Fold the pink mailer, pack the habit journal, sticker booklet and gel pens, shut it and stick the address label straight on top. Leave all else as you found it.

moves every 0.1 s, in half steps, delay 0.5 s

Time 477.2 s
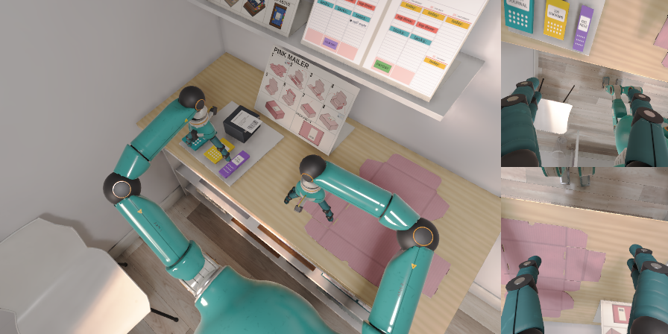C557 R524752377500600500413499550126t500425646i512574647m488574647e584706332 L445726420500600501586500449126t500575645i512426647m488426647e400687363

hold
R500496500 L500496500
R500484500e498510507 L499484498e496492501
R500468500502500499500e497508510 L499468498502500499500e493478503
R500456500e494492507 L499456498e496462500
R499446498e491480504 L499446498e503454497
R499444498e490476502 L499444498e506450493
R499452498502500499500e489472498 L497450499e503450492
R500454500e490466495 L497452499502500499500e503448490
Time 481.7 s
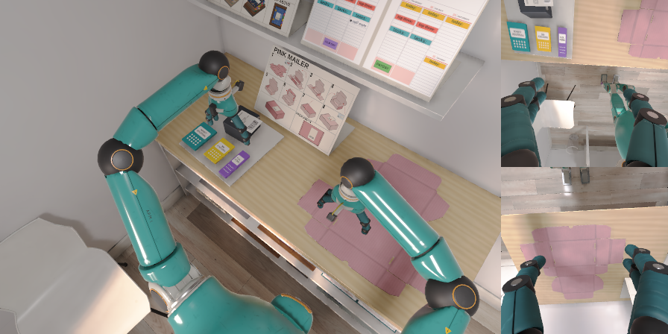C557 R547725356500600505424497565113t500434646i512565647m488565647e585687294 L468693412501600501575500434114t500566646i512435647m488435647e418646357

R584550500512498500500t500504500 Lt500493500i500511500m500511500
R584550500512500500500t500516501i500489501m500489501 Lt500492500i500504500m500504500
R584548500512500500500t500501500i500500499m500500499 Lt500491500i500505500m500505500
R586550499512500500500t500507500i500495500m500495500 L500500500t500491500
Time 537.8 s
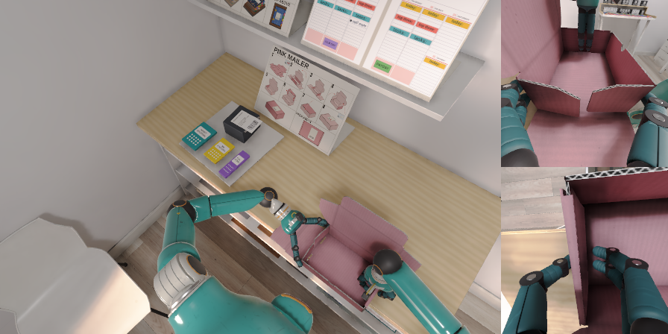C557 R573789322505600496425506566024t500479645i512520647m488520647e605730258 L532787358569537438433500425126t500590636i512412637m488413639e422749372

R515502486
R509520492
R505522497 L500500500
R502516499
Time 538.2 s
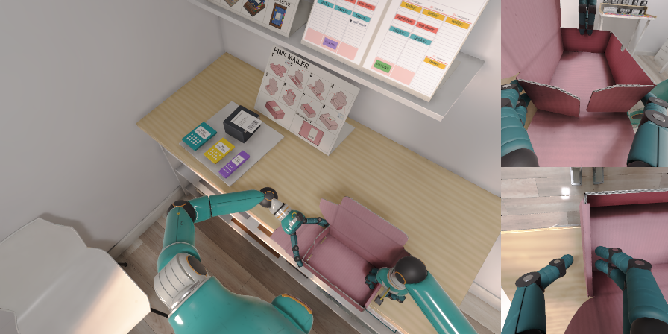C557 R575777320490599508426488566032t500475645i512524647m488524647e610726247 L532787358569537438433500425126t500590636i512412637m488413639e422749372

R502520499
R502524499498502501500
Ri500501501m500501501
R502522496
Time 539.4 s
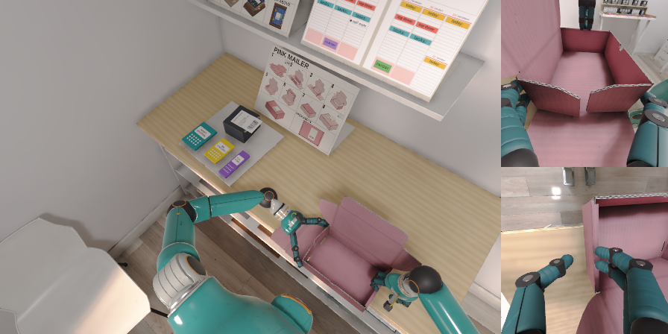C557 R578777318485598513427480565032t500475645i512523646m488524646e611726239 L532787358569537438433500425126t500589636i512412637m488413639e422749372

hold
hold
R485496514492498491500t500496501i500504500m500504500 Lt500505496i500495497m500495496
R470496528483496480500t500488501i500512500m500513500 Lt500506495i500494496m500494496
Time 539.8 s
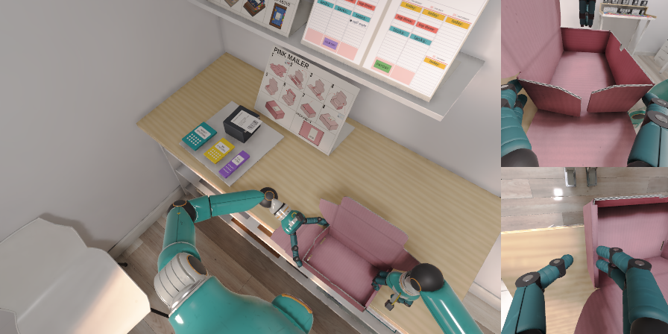C557 R579773317486598512427482565033t500475645i512525648m488525648e612724240 L532787358569537438433500425126t500591635i512410636m488410636e422749372

R464512534479496473500t500486500i500514499m500515500
R467536530480498475500m500511500
R478556518485500483500
R490566506493500493500i500502500 L499500498
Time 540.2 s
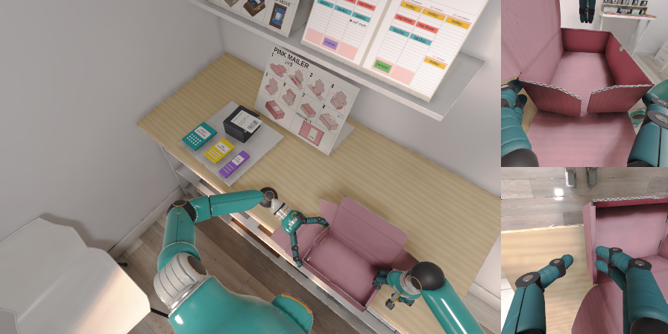C557 R579772317487599511426483566033t500474645i512524647m488524647e612724241 L532787358569537438433500425126t500591635i512410636m488409636e422749372

R497566499 L496500500501500502500
R500560500500500500500 L489500505
R500546500 L483498510502498503500
R500532500 L479494515503498505500
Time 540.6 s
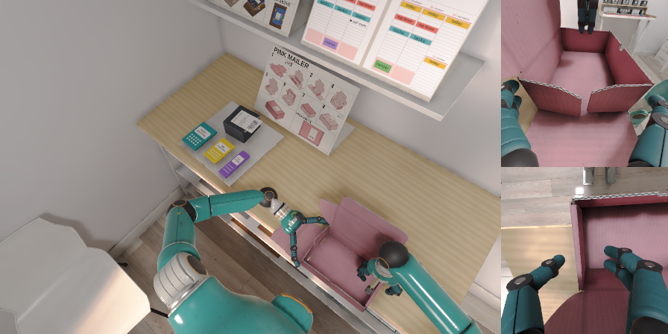C557 R571777324504600496424506565059t500461645i512537646m488538647e607724259 L532787358569537438433500425126t500597630i512406634m488404633e422749372

L475490517505498504500
R500506500 L477492516505498504500
L486496511
Ri500501500m500502500 L496498505
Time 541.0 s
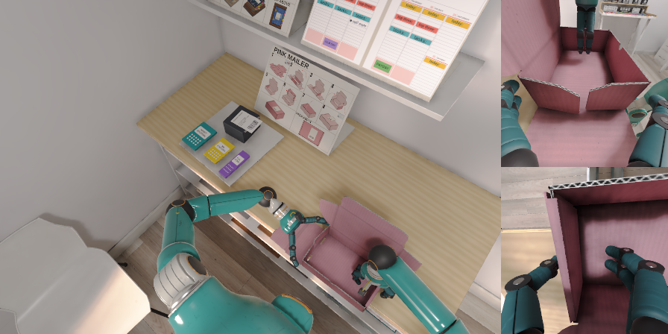C557 R571790324506600494424509565061t500460645i512539646m488538647e604730262 L530787359569538438434499425126t500597630i512406634m488404633e421748372

hold
hold
Ri500501501m500503501
L496500500t500497503i500505503m500504502
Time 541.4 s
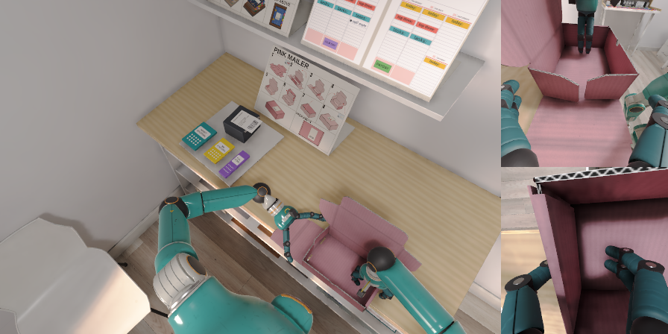C557 R571792324506600494424508565061t500460645i512538646m488538646e603732261 L526785362569542441435500424126t500597630i512406634m488404633e417744373

R502506499 L462496495504496502500t500489509i500512509m500512508
R502508499i500502501 L425492492509492506500t500489509i500512509m500512508
R499510498m500504501 L407492489510492508500t500488509i500513508m500510507
L404492489511492507500t500487508i500514507m500513508e412430479
L407492489511492507500t500487506i500514504m500512506e417422476
R502510499m500505501 L407490489510492508500t500489504i500511503m500513505e426418471
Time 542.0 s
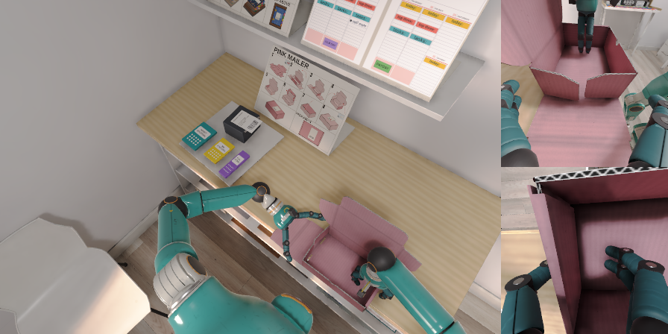C557 R571792324506600495424508565061t500460645i512538646m488538646e603732261 L525785363569542441435500424126t500596630i512406634m488405633e416744373

Ri500503501 L407490489509492506500t500492502i500511501m500511502e432410466
Rm500506501 L409496490510492505500i500513501m500513501e443412465
L425522497509488506500t500497500i500512500m500512500
Ri500504501 L444550504504482507500t500493500i500511500m500511500
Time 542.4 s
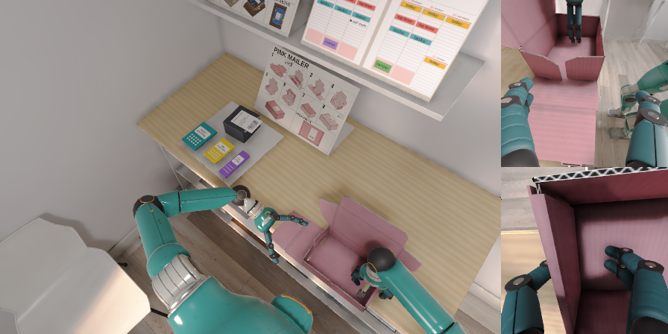C557 R571792324505600495424507565060t500460645i512538646m488537646e603732261 L507783361570550449440503420126t500582642i512422644m488418642e398732369

Rm500507501 L465564508500482504500t500490500i500511500m500511500
L483568506500484500500t500490500i500510500m500511500
L507564500499488498500t500491500i500504500m500509500
Ri500504501m500508501 L527554495498492497500t500491500i500503500m500504500
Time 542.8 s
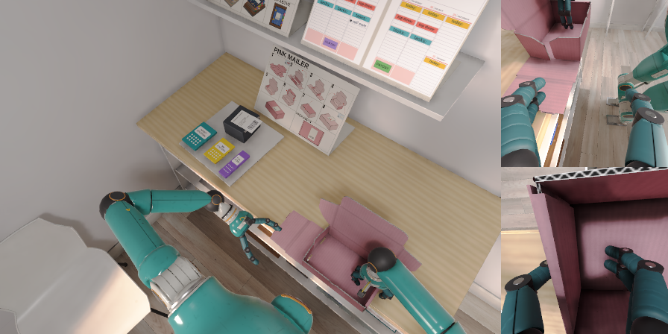C557 R571792324505600495424507565060t500460645i512538646m488537646e604732261 L486782358570557458445506417117t500570646i512437647m488434647e383713362

L542540488499494494500t500491500m500503500
Ri500504501 L551526480499496494500t500496500i500501500m500501500
Rm500508501 L559506473499500494500i500505500m500505500
Ri500505501 L563488469501504494500t500492500i500509500m500510500e533512531
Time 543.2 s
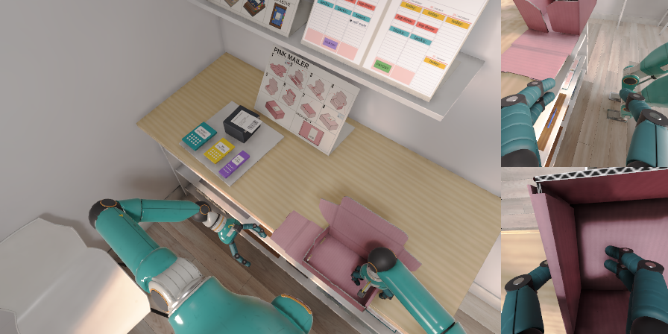C557 R571792324505600495424507565061t500460645i512538646m488538646e604732261 L478794360573560468455507411094t500560646i512451647m488448647e378716356

Rm500509501 L557478467504510495500t500484499i500514499m500514499
L549470470505512497500t500484499i500510499
L538460477512516497500t500503500i500492500m500493500
L530452488518522496500t500509500i500486500
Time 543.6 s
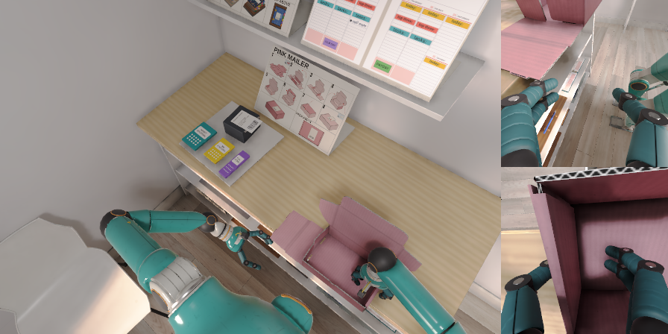C557 R571792324505600495424507565061t500460645i512538647m488538646e604732261 L486803357577556471460507409081t500551646i512453647m488453647e381729356

Rm500509501 L527456502529530489500i500485500
R499512498 L526464515537538484500i500489500m500495500
L526470519541542479500
L526472524543542478500
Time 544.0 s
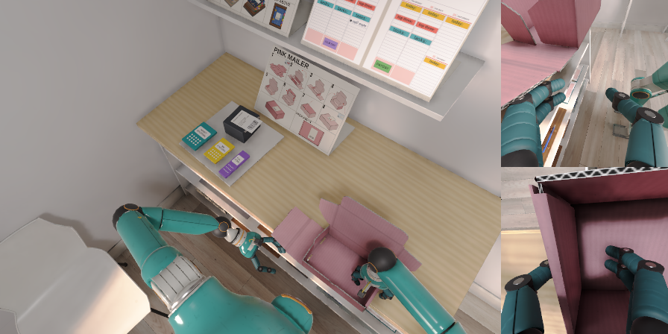C557 R571792324505600495424507565061t500460645i512539647m488538646e604732261 L498799350577554467455510411056t500538646i512465646m488465646e388731362

Rm500504501 L524476528542542477500i500497499
Ri500503500 L523478530544542476500i500498499e522514510
Rm500503501 L524478532543542474500i500500499
Ri500502500m500502501 L528474534541544475500i500501500
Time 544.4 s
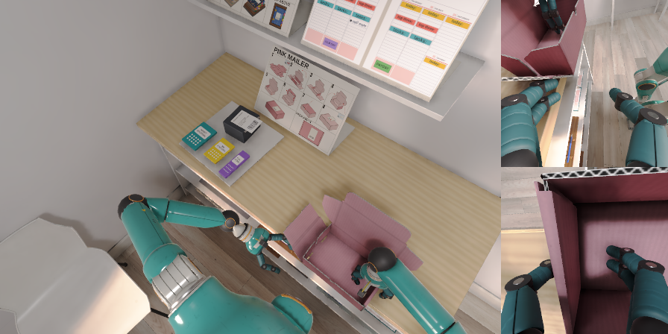C557 R571792325505600495424507565064t500460645i512540647m488542647e604732261 L504790349574556463440531427076t500547646i512452647m488455647e392727367

L531474535539544476500
Rm500501501 L536470536538546474500i500501501
Rm500500501 L542466530537546473500
Ri500501501 L547464523534542475500
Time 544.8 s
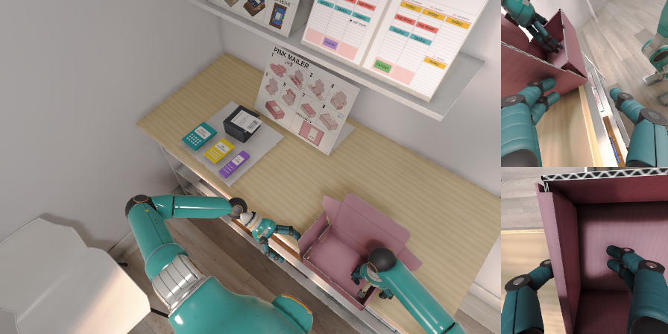C557 R571792324505600496424507565064t500460645i512540647m488542647e604732261 L509785355571556457430561463078t500547646i512450646m488454647e396731369

Rm500499501 L532478513521526485500i500499500
L513494506509510495500
Rm500499501
Rm500498501 L500500500
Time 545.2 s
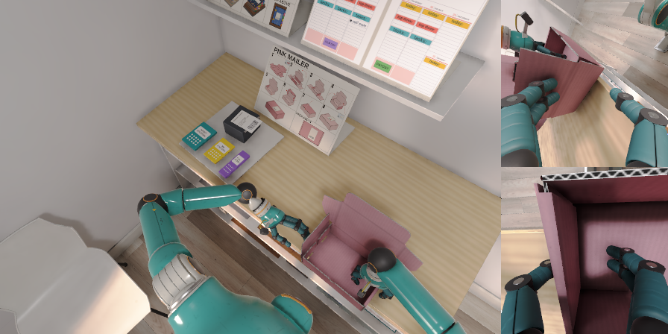C557 R571792325505600496424507565064t500460645i512540647m488542647e604732261 L515779362567556450439579506076t500547646i512453646m488454647e405736372

L503500498501500502500t500497500i500504500m500504500
Rm500498501 L514500492508502505500t500489500i500512500m500512500
Ri500502500m500497501 L527500483517504508500t500489500i500512500
L532500480520506514500t500489500i500512500m500512500
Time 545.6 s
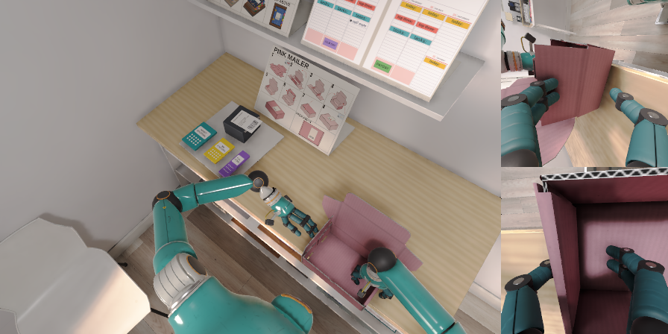C557 R571792325505600496424507565063t500460645i512539647m488541647e604732261 L521774365563556446453583531076t500547646i512453647m488454647e413738375

Rm500497501 L530500479520506518500t500488500i500512500m500512500
L523502481522504521500t500488500i500512500m500512500
Rm500496501 L520506483523500526500t500498499i500502500m500502499
L518510487525500529500t500493498i500507499m500506498
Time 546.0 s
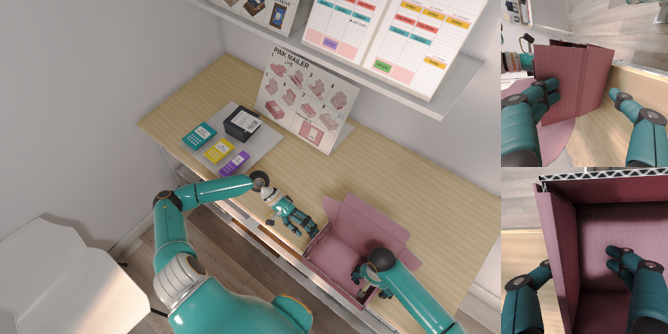C557 R571792325505600496424507565063t500460645i512539647m488541647e603732261 L522774364562558447452581533069t500544646i512457647m488458647e414738376

L516512488526500531500t500487496i500511498m500511497
Rm500495500 L514512489526500531500t500483495i500514497m500514497
L512514493527500533500e575478515
L510518494526500531500t500494499i500509499e576480510
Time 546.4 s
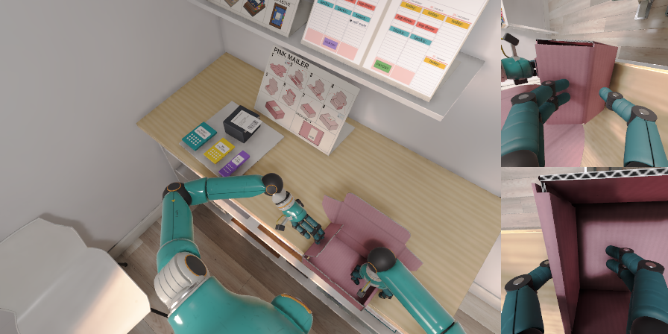C557 R571792325505600496424507565063t500460645i512539647m488541647e603732261 L528774360552573455445569547040t500529646i512471646m488473647e423733381

L509524492525500529500t500501502i500500501m500499501
L507530493522500529500t500505503i500497502m500497502
Rm500495500 L507536493518500526500t500505504m500498502
Rm500494501 L506542491515500521500t500506504i500497501m500498502
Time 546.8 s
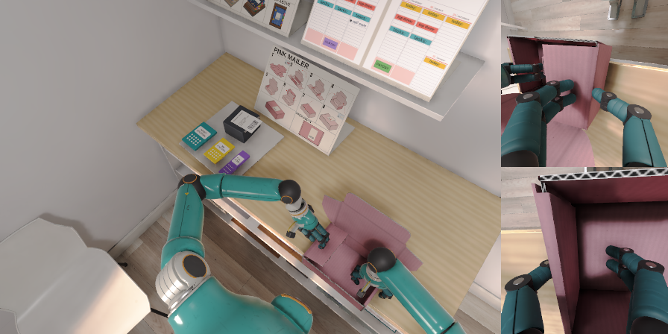C557 R571792325505600496424507565063t500460645i512539647m488541647e603732261 L531776358535589470432546558019t500517642i512479645m488482644e437729385

L506548491511500519500t500506504m500498502
L504534495511500519500i500498501m500499501
L504526495512500516500
L504526495511500514500t500499500i500499501
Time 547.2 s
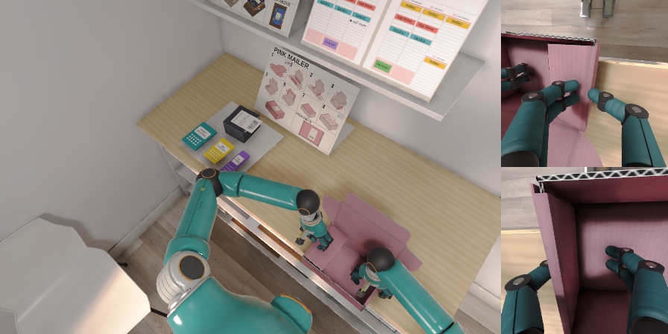C557 R571792325506600496424507565062t500460645i512539646m488540646e603732261 L531778358515598489425518564012t500513641i512484645m488484644e452725386

L502524496508500514500
L502516499505500509500m500500501
L502510499t500498500
hold
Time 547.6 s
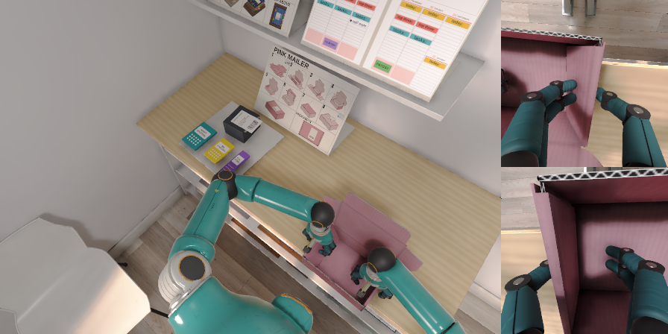C557 R571792325505600496424506565062t500460645i512539646m488540647e604732261 L532784357501600500424501565024t500522645i512481646m488481646e462726384

Lm500501500
Lt500495499i500501500m500503499
Rm500494500 L500506500499502503500t500485494i500509497m500511496
L498510501500502504500t500484494
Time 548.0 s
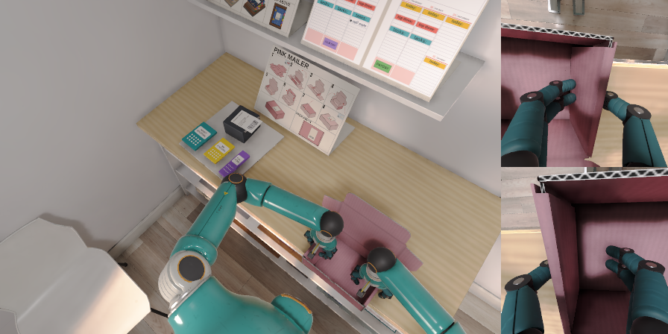C557 R571792325505600496424507565062t500460645i512539646m488540647e603732261 L533788357492599507424489564026t500523646i512479647m488480646e469727382

L499510503500502504500t500484494i500509497m500511496
Ri500502501 L501510502502504503500i500508498m500511497
L499512503502504503500t500485494
Ri500501501 Lt500484494i500509497m500512496
L499510506497502499500t500483493i500510497
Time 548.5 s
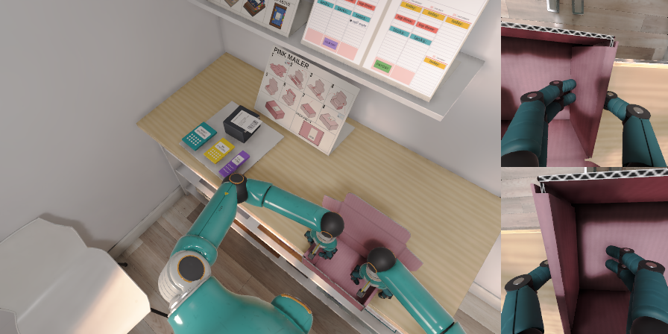C557 R571792325505600496424507565062t500460645i512539646m488539647e603732261 L533788357492599508424488564024t500522645i512481646m488481646e469727382

L497508507492502495500
Rm500498500 L497504507490500492500t500482493i500511497m500513496
Ri500500501m500499501 L499502506489500490500t500482493m500514496
Rm500500501 L499502506489500490500t500482493i500513496m500515495
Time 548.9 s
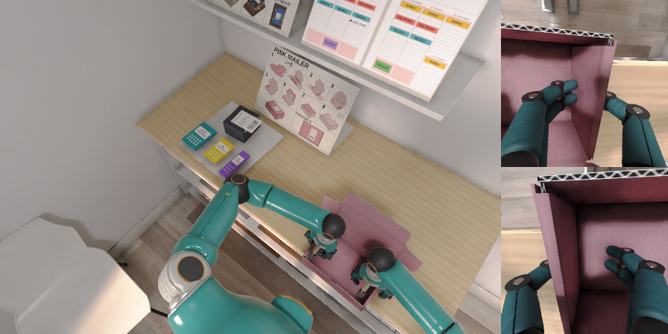C557 R571792325505600496424507565061t500460645i512540646m488537647e603732261 L532788357490599510426485566021t500520645i512483646m488482646e471726382

L497500507488500488500t500482492i500514495m500517493
Rm500501500 L496500505488500488500t500481492i500516494m500519492
Rm500502500 L496500505488500488500
Rm500503500 L498498504488500488500t500482492i500517494m500520492
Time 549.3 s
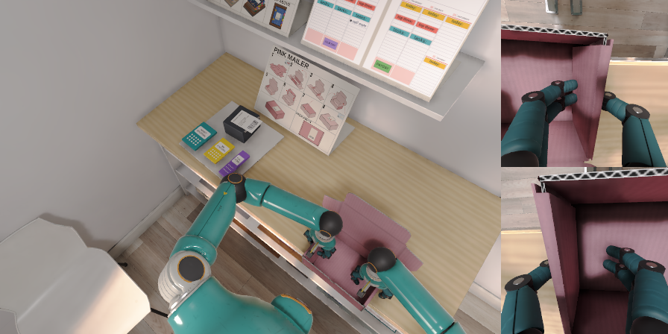C557 R571792325505600496424507565061t500460645i512540646m488536647e603732261 L532788358493600507426491567019t500519644i512482646m488482646e467727383

Ri500499501 L498498504491500489500t500481492i500516494m500519492
Rm500504500 L499498503493500493500t500482492i500515494m500519492
L502498499t500482491i500513494m500517492
Rm500504500 Lt500481491i500514495m500518492
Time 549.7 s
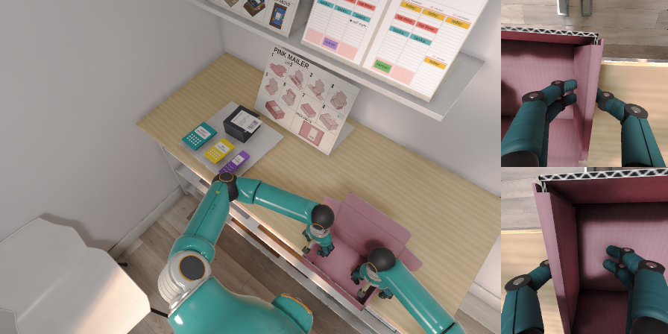C557 R571792325505600496424507565061t500460645i512540647m488536647e603732261 L531788358501600499426502567016t500516643i512483646m488483646e460728384

Rm500504501 Lt500480490i500515494m500519491
Rm500504501 Lt500479489m500520490
Lt500478488i500516492
Ri500499501 L502500499501500502500
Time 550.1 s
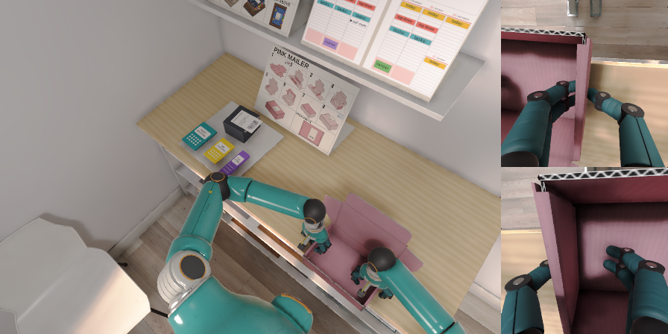C557 R571792325505600495424507565061t500460645i512540646m488536646e603732261 L531788359508599492426511567004t500510642i512490645m488489644e454729385

Rm500504500 L503504498507500507500t500483492i500512495m500516493
Rm500505500 L503506498514500515500t500486494i500509496m500514494
Ri500498501 L505510497516500518500t500488495i500507497m500513494
L503514498517500520500t500490496i500506498m500511495
Rm500503501 L503518498516500518500t500490496i500504499m500510496
L502522499516500518500t500491496m500509496
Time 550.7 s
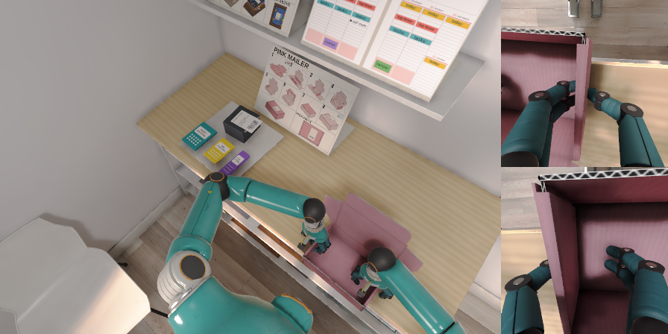C557 R571792325505600495424507565062t500460645i512540647m488538647e603732261 L531788359508599492426511567003t500510643i512490645m488490645e455728385

Rm500502501 L502526499515500517500i500503499m500508497
L499528498512500516500t500491497i500502500m500506498
L499520498507500512500i500501500
Rm500501500 L498514501m500505499
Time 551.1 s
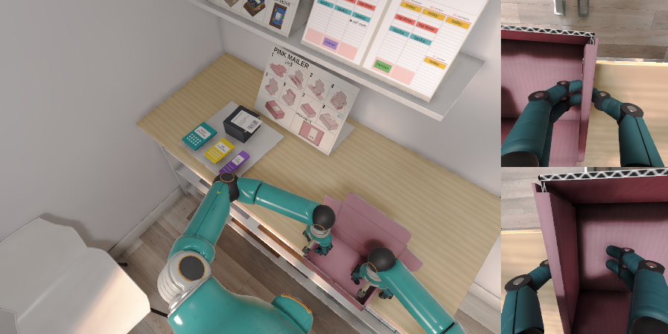C557 R571792325505600495424507565063t500460645i512540647m488540646e603732261 L531789359497600503426495567004t500511643i512490645m488490645e464727383

hold
Lt500490496m500504499
Li500501500
Rm500501501
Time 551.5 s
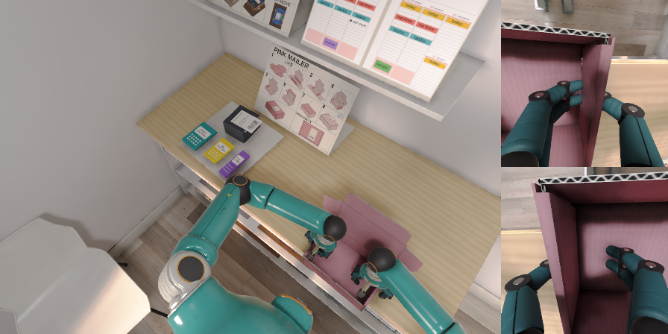C557 R571792325505600496424507565063t500460645i512539647m488540647e603732261 L531791359486598514428480566005t500513644i512491645m488491643e472728381

R502510496t500504500i500495500m500497500 Lt500488495i500503499m500506498
R502500496t500512500i500488500m500488500 L497508499t500482492i500507497m500510497
R504488495t500512500i500488500 L498504501t500482491i500508497m500511496
R507476500500502500500t500511500i500488500m500488500 L499504503t500481491i500508497m500512496
R513466506505506504500t500505500i500494500m500495500 L501504509500498500500
R521462508508506509500t500499500i500496500m500495500 L505504516i500509496
R527458514511502514500t500503499i500497499 L507504524501496502500
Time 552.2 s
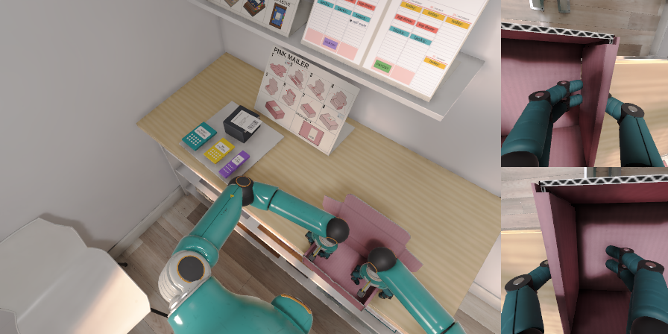C557 R571792325505600496424507565062t500461645i512539647m488540647e603732261 L532791359484597515428478566005t500513644i512490645m488491643e474728380

R533456520512498516500t500509498i500494499m500494499 L512504530
R536456525514498515500t500502500i500499500m500499500 L515504533499496503500
R534460528513498513500t500503499i500497499m500496499 L515504533498496501500
R528468527508498509500t500497501i500502500m500501500 L514504531500496500500
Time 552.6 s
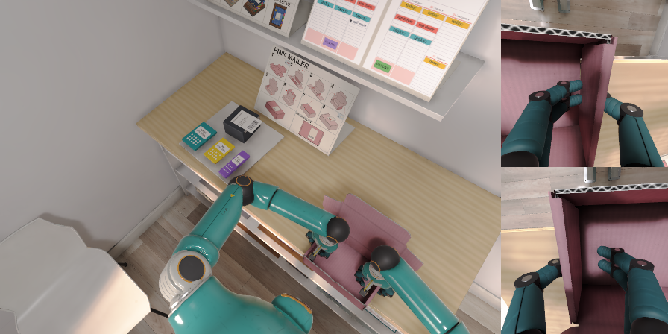C557 R572788325504600496425506566037t500473646i512526647m488527647e605730260 L532791359484597515428478566004t500512644i512490646m488491644e473727380

R520480521504496507500 L510504524
R511492514 L507504515
R506498506501500502500
R501500502 L499504503
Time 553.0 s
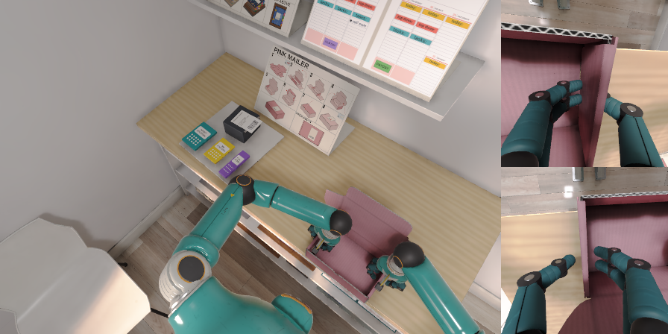C557 R579778329494600506426492566027t500478644i512522646m488523646e608726255 L534791365483597515427477564004t500512644i512490645m488491644e474726380

hold
hold
hold
hold
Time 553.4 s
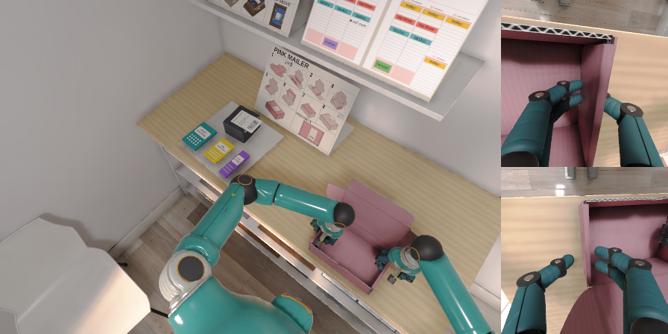C557 R584773333488599510425485564030t500476645i512523646m488523646e609724255 L537791370483597515426478563004t500512644i512490645m488491644e475726380

R500504500
hold
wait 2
B500501500
B502504500
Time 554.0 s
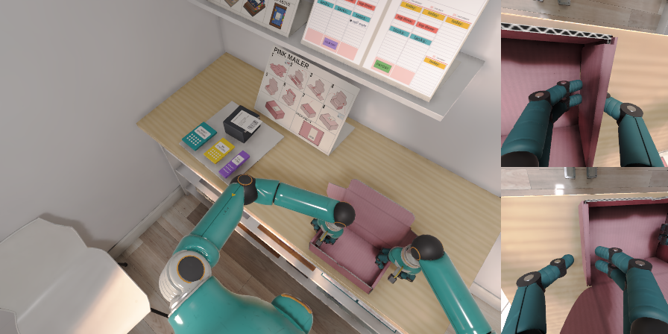C557 R584773334488599510425484565031t500475645i512523646m488524646e609724255 L537791371483597515426478563004t500512644i512490645m488491644e475726380

B503508500
B505512500
B507516500
B509520500
B510524499
B511527499
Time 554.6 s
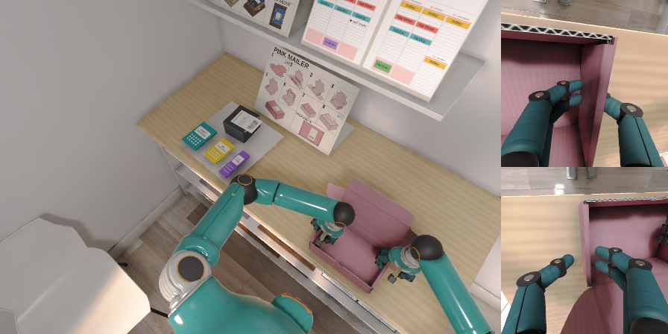C557 R583773334488599510425484565031t500475645i512523646m488524646e608724256 L537791371483597515426478563004t500512644i512490645m488491644e475726381

B512530500
B513532500
B515534500
B515536499
